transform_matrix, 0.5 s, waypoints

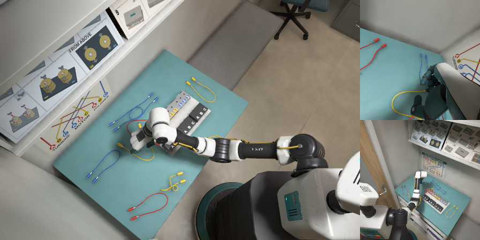R 598 -262 174, -9 -3 -100, 89 44 -10, 14, tips 17 27 106, 17 67 108, 6 44 74, -10 40 65, -22 39 59. Base. Camera 497 86 1272, -5 -41 -91, -100 0 5
matrix: -0.440 0.893 -0.092 0.598 0.898 0.439 -0.034 -0.262 0.010 -0.098 -0.995 0.174; gripper: 0.014; thumb: 0.017 0.027 0.106; index: 0.017 0.067 0.108; middle: 0.006 0.044 0.074; ring: -0.010 0.040 0.065; little: -0.022 0.039 0.059
base: 0.000 0.000 0.000

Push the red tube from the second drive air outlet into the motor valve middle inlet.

matrix: -0.596 0.743 -0.306 0.592 0.774 0.632 0.028 -0.299 0.214 -0.220 -0.952 0.092; thumb: 0.017 0.026 0.106; index: 0.017 0.068 0.108; little: -0.021 0.039 0.059
